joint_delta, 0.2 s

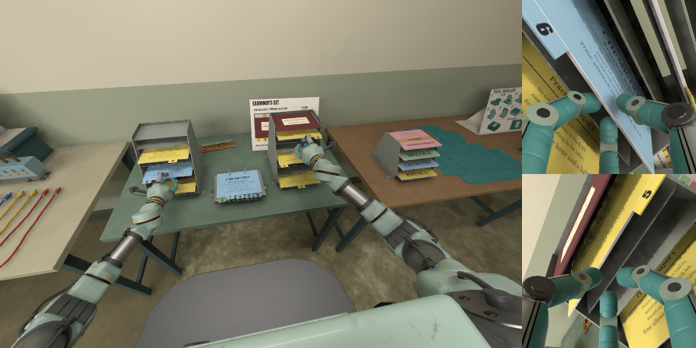R joints 31 38 -36 95 2 -44 -111, 697 -301 236, 98 0 -21, -21 0 -98, 18, tips 0 -17 146, 14 9 147, -15 8 147. L joints 23 34 -34 81 -25 -27 -98, 682 318 132, 98 0 -21, 21 1 98, 18, tips 0 17 147, 15 -9 146, -15 -9 147. Torso joints 484. Base. Head -9 47. Camera 105 -13 719, 67 -11 -73, -16 -99 0

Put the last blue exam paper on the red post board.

R500500500499500501500499t500500500i500500500m500500500 L501500499499501500500490t500494500i497502500m504503500 B500500500
